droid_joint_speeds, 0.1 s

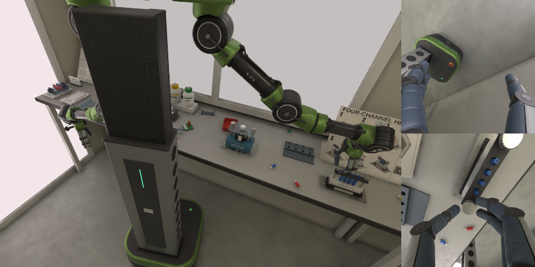R joints 97 47 39 37 -103 68, 72 -835 975, 0 0 -100, -95 -31 0, 27, tips 0 -23 145, 12 21 147, -12 21 147. L joints 80 -1 77 33 -66 122, 195 548 765, -4 -24 -97, 87 47 -15, 126, tips 0 75 145, 12 -74 147, -12 -74 147. Torso joints 744. Base. Camera -686 -319 1663, 77 13 -63, 19 -98 4

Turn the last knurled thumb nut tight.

[0.00, 0.02, -0.04, 0.00, 0.02, -0.01, 0.79, 0.000, 0.000, 0.000, 0.000, 0.000, 0.000, 0.000, 0.000, 0.000, 0.00, 0.00, 0.00, 0.00, 0.00, 0.00, 0.00, 0.000, 0.000, 0.000, 0.000, 0.000, 0.000, 0.000, 0.000, 0.000, 0.000, 0.000, 0.000, 0.00]
